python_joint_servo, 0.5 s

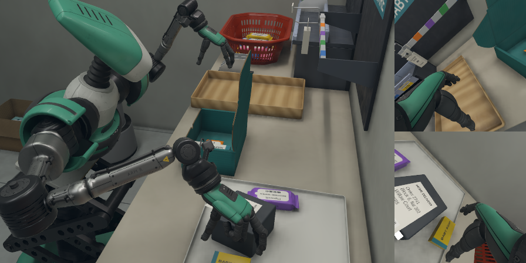R joints 125 75 -86 105 70 -78 29, 609 -385 875, -1 -18 -98, 100 -5 0, 96, tips 15 -12 123, 24 105 124, 7 106 125, -10 40 66, -21 39 59. L joints 13 69 63 126 87 -110 18, 400 421 953, 0 0 -100, -100 0 0, 96, tips 15 12 123, 21 -106 124, 4 -106 125, -13 -107 122, -28 -104 102. Torso joints 71. Base. Camera 699 -1048 1521, -21 84 -50, 97 24 0
right.servo_j([2.180, 1.315, -1.494, 1.831, 1.221, -1.357, 0.512])
right.gripper.move(0.096)
right.move_thumb(0.015, -0.012, 0.123)
right.move_index(0.024, 0.105, 0.124)
right.move_middle(0.007, 0.106, 0.125)
right.move_ring(-0.010, 0.040, 0.066)
right.move_little(-0.021, 0.039, 0.059)
left.servo_j([0.219, 1.212, 1.106, 2.195, 1.515, -1.913, 0.316])
left.gripper.move(0.096)
left.move_thumb(0.015, 0.012, 0.123)
left.move_index(0.021, -0.106, 0.124)
left.move_middle(0.004, -0.106, 0.125)
left.move_ring(-0.013, -0.107, 0.122)
left.move_little(-0.028, -0.104, 0.102)
torso.move(0.071)
base.move(0.000, 0.000, 0.000)

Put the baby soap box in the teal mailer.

right.servo_j([2.046, 1.357, -1.539, 1.885, 1.124, -1.212, 0.586])
right.move_thumb(0.015, -0.011, 0.124)
right.move_index(0.024, 0.105, 0.125)
right.move_ring(-0.010, 0.040, 0.065)
